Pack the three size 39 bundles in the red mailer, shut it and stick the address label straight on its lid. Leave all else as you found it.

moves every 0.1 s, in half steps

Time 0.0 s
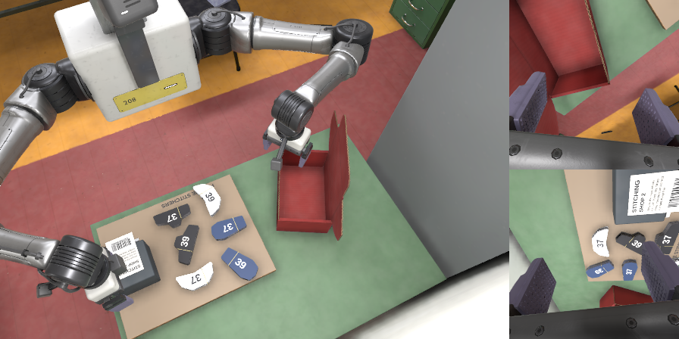C562 R427707291508600498451505587094e349679320 L523715377499600499414500551094e568683445

hold
R500498500 L500498500
R500490500e500490500 L500490500e500490500
R500478500e500478500 L500478500e500478500
R500466500e500466500 L500468500e500466500
R500460500e500460500 L500460500e500460500
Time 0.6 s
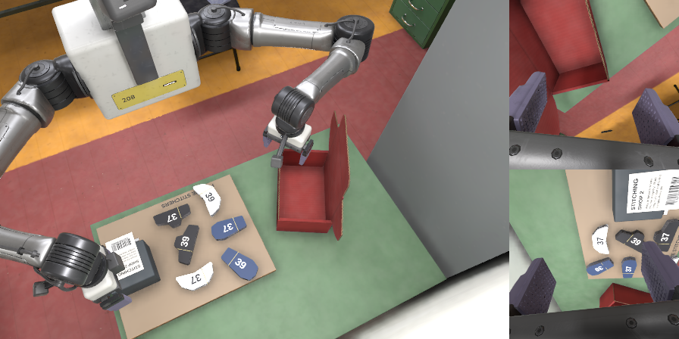C562 R427704291508600498451505587094e349674320 L523712377499600499414500551094e568679445

R500452500e500454500 L500450500e500454500
R500446500e502452501 L500444500e499452497
R500452500e502458501 L500454500e501456498
R500460500e500462500 L500462500e500462500
R500464500e500462500 L500464500e500462500
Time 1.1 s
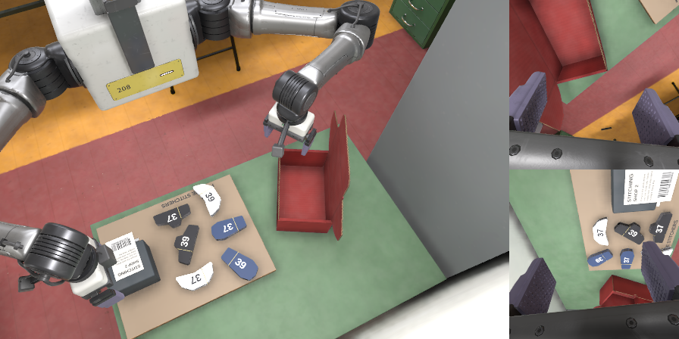C562 R427690291508600498451505587094e349663320 L523698377499600499414500551094e568667445

R500464500e500462500 L500462500e500462500
R500464500e500462500 L500464500e500462500
R500460500e500460500 L500460500e500462500
R500460500e500460500 L500460500e500462500
R500460500e500462500 L500460500e500462500
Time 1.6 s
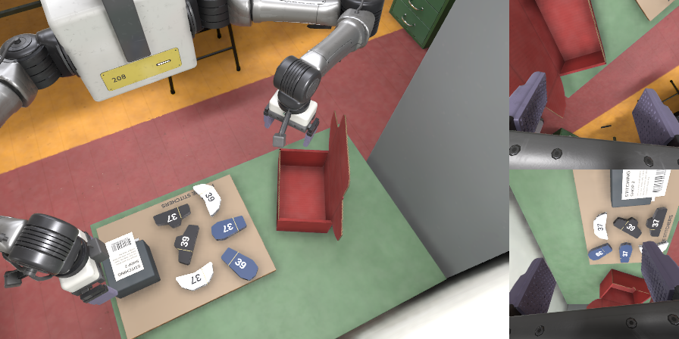C562 R427681291508600498451505587094e349653320 L523689377499600499414500551094e568657445

R500462500e500462500 L500462500e500462500
R500464500e500462500 L500464500e500462500
R500464500e500462500 L500464500e500462500
R500464500e500464500 L500464500e500462500
R500464500e500464500 L500464500e500464500
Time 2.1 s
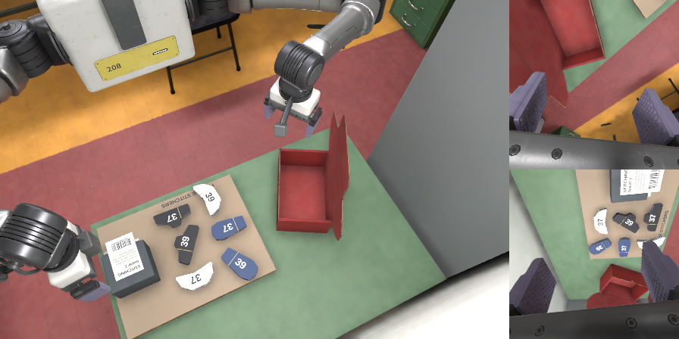C562 R427670291508600498451505587094e349643320 L523678377499600499414500551094e568647445

R500462500e500464500 L500464500e500464500
R500462500e500462500 L500462500e500464500
R500464500e500464500 L500464500e500464500
R500466500e500466500 L500466500e500464500
R500466500e500466500 L500466500e500464500
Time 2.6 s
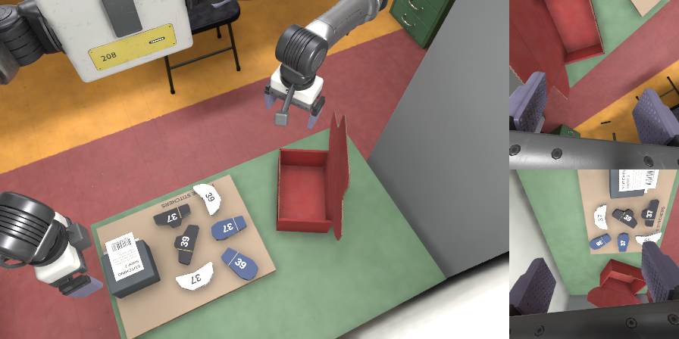C562 R427661291508600498451505587094e349633320 L523669377499600499414500551094e568638445

R500464500e500464500 L500464500e500464500
R500466500e500464500 L500466500e500466500
R500472500e498468499 L500472500e500468500
R500482500e498476499 L500482500e501474503
hold
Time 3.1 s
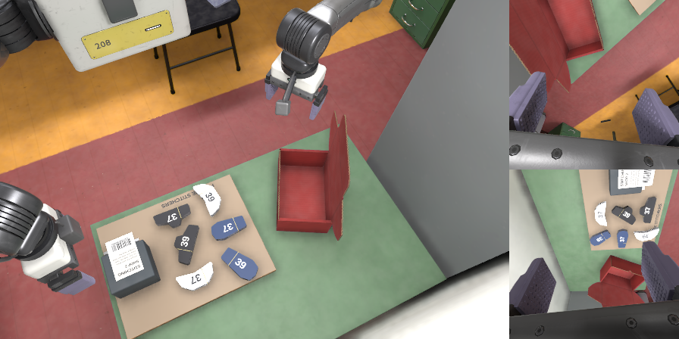C562 R427653291508600498451506587094e349625320 L523661377499600499414500551094e568629445

hold
hold
hold
hold
L504526505494496506492
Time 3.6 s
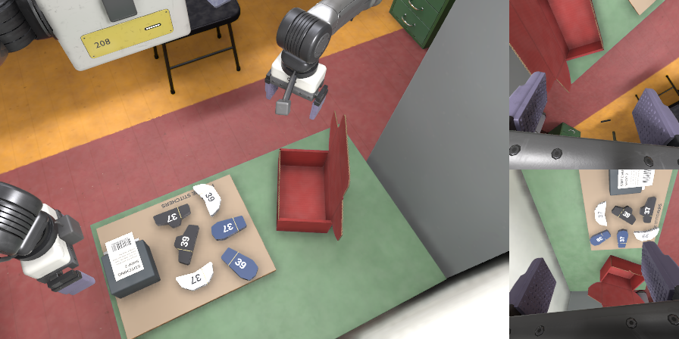C562 R427653291508600498451505587094e349625320 L523661377499600499414500551094e568629445

L509554508490492512488
L511582516484488521500
L508592517480488525485
L501594517479488529500
L494588513478490531496
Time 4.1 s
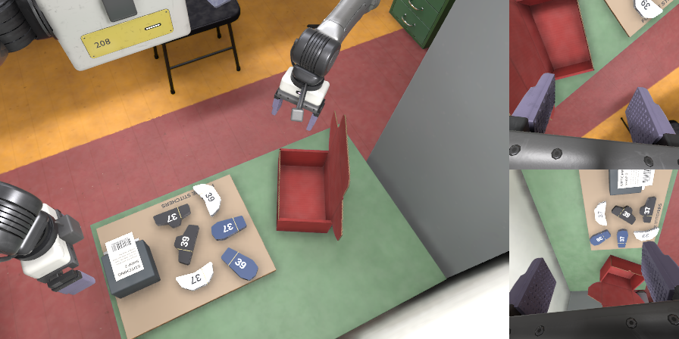C562 R427653291508600498451505587094e349625320 L525681381481597484410490543078e569639462

L488582511478492531500
L484578511478494531500
L481572512478496531500
L478568510478498531500
L473564509477498533500
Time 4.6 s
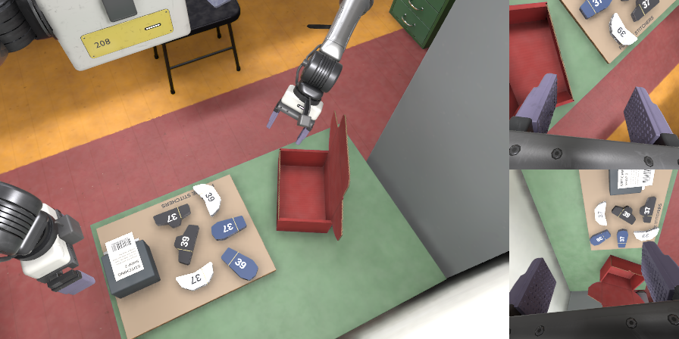C562 R427653291508600498451505587094e349624320 L521700383459585466413475542074e568647475

L471562508477498533500
L468562506478498531500e495524508
L465562504476498530500
L461562502477494528500
L457564501479490527500
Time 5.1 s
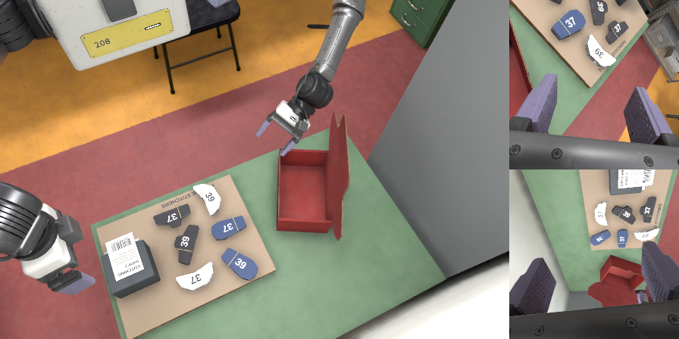C562 R427653291508600498451505587094e349624320 L511718385438558448422459547074e566655478

L448566496480484521500
L443566490483478515500
L442558487490472508500
L444548484494468501500
L448536477499466494500e496526443
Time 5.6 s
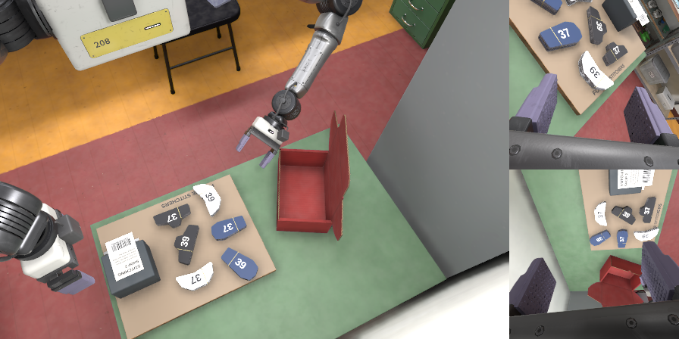C562 R427653291507600498451505587094e349624320 L497734383445544429418455536074e560673475

L454530476504466490500e498520428
L460524477508466486500
L463520479511466483500
L463516479512466481500
L463516479513466482500
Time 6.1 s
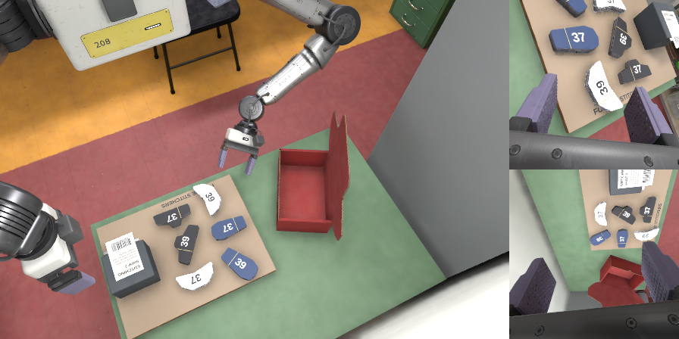C562 R427653291508600498451505587094e349624320 L486740377475554420407465506074e558680457

L467514482513466482500
L467512482513468482500
L468512480513468482500
L468514480513468482500
L467518482512466481500
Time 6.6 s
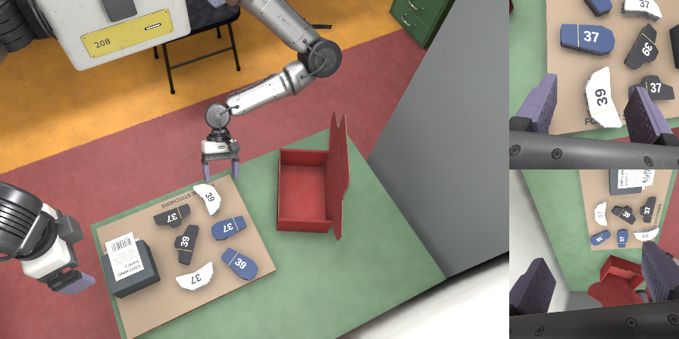C562 R427653291507600498451505587094e349624320 L478744372504564424405479478074e545694440

L467520482512466481500
L466524483512470484500
L470526484511472486500
L479530489508478486500
L485532493505486492500
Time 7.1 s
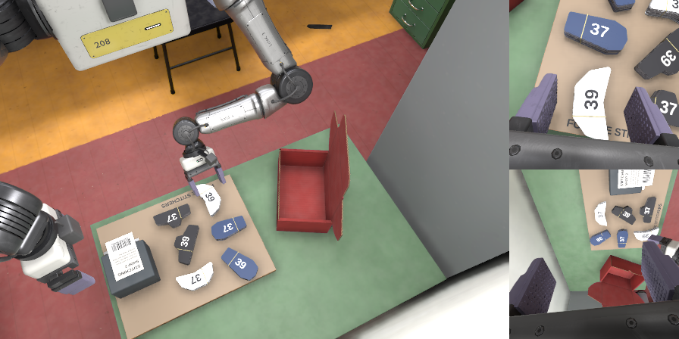C562 R427653291507600498451505587094e349624320 L469751367535569437414498450074e527706429

L492520497502494497500
L498506499501498498500
hold
hold
L505510496500498500500
